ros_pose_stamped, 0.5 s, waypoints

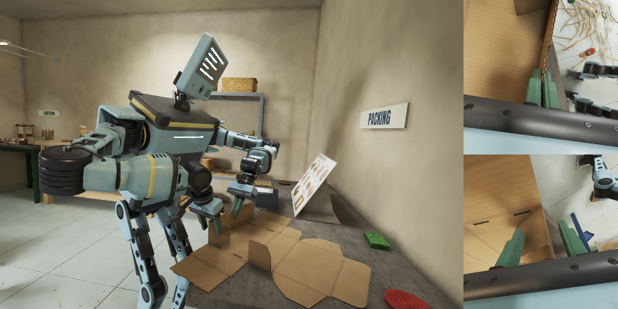R 427 -140 54, 0 38 -93, -100 0 0, 55. L 418 1 59, 0 -51 -86, -100 0 -1, 3. Base. Camera 872 -676 391, -57 81 -12, 81 58 5
right_pose: {position: {x: 0.4270, y: -0.1401, z: 0.0544}, orientation: {x: -0.692, y: 0.695, z: 0.137, w: 0.135}}
right_gripper: {position: 0.0547}
left_pose: {position: {x: 0.4181, y: 0.0013, z: 0.0589}, orientation: {x: 0.681, y: -0.683, z: 0.188, w: 0.184}}
left_gripper: {position: 0.0028}
base: {forward: 0.0000, left: 0.0000, turn_left: 0.000}

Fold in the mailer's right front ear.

right_pose: {position: {x: 0.3870, y: -0.1024, z: 0.0543}, orientation: {x: -0.693, y: 0.695, z: 0.137, w: 0.136}}
left_pose: {position: {x: 0.4176, y: 0.0009, z: 0.0579}, orientation: {x: 0.679, y: -0.685, z: 0.184, w: 0.188}}
left_gripper: {position: 0.0006}
base: {forward: -0.0001, left: 0.0000, turn_left: 0.000}
